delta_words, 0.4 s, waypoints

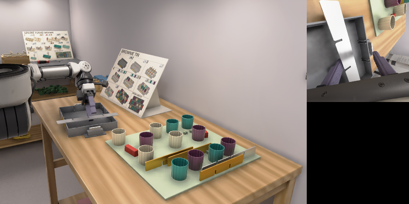R -245 412 1021, 30 71 -63, 33 -70 -63, 69. Base. Camera 467, 1 32 95, 100 -3 0

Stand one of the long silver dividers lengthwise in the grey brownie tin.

R up 1 away 1 tipaway 0 close 58
